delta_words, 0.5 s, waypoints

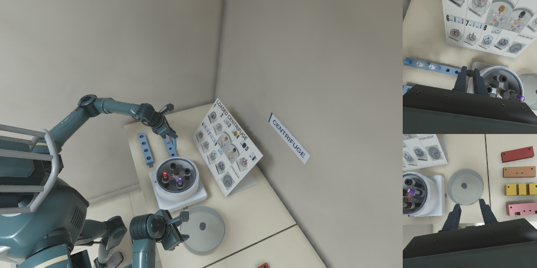R -40 800 275, 43 87 26, 52 0 -86, 43. L -102 813 721, 48 85 21, 40 0 -91, 16. Base. Camera 1050, 2 75 67, 100 -3 0

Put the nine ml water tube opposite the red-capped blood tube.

R right 0 L right 44 up 30 near 86 cw 10 close 16 B500500500
